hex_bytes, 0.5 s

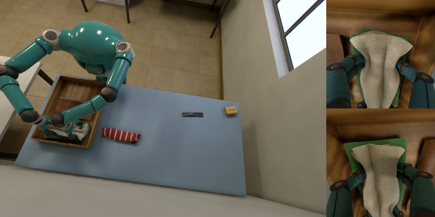R -641 1068 264, 0 100 0, 11 0 99, 55, tips 0 -35 145, 12 37 146, -12 38 146. L -489 1068 243, 0 100 0, -13 0 -99, 68, tips 0 42 145, 12 -44 146, -12 -43 146. Base. Camera 1117, 9 92 38, 99 -10 0

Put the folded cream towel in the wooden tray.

80180181680080080072280076281280086180980086180F80080080F80080080081A8007EF8048008147FD80081E803800800800
